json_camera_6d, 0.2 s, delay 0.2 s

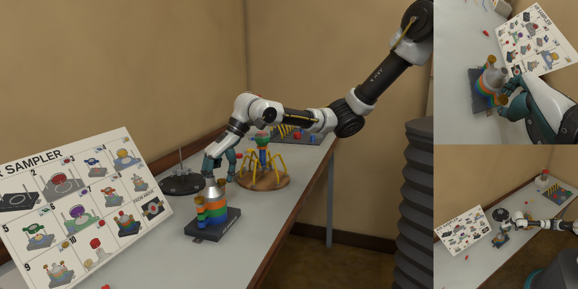R 14 101 916, 7 96 29, -94 16 -31, 30, tips 15 25 125, 23 71 126, 7 69 125, -9 40 66, -21 39 59. Base. Camera 461, -7 -96 -28
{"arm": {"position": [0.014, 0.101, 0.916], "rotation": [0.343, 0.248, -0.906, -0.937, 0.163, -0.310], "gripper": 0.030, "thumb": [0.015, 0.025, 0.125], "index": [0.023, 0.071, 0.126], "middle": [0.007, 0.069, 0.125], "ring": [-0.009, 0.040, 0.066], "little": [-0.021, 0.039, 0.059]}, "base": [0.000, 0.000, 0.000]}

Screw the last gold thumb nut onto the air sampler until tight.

{"arm": {"position": [0.015, 0.101, 0.914], "rotation": [0.457, 0.214, -0.864, -0.887, 0.188, -0.422], "gripper": 0.010, "thumb": [0.015, 0.033, 0.123], "index": [0.024, 0.064, 0.124], "middle": [0.006, 0.063, 0.124], "ring": [-0.010, 0.040, 0.065], "little": [-0.021, 0.039, 0.060]}, "base": [0.000, 0.000, 0.000]}
